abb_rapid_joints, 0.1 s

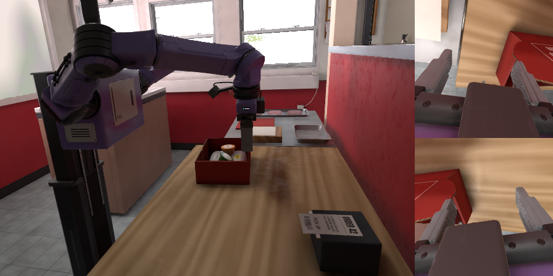R joints 126 36 50 81 -22 -88 54, 576 -203 1031, 0 21 -98, 1 -98 -21, 94. L joints 126 50 50 77 -25 -98 47, 571 336 1030, 0 -21 -98, 1 -98 21, 94. Torso joints 731. Base. Camera 603 -975 1264, -17 94 -29, 99 16 -6
T_ROB_R: MoveAbsJ [126.3,36.3,49.9,81.0,-22.0,-88.0,54.2], vmax, fine, tool0;
T_ROB_R: g_MoveTo 94.0;
T_ROB_L: MoveAbsJ [126.4,50.3,49.5,77.3,-24.6,-97.8,46.7], vmax, fine, tool0;
T_ROB_L: g_MoveTo 94.0;
Set_torso [731.2];
Set_base [0.0,0.0,0.0];

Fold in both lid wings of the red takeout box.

T_ROB_R: MoveAbsJ [126.9,36.8,49.7,81.8,-22.0,-88.0,54.5], vmax, fine, tool0;
T_ROB_L: MoveAbsJ [126.9,50.8,49.4,78.0,-24.6,-98.0,47.0], vmax, fine, tool0;
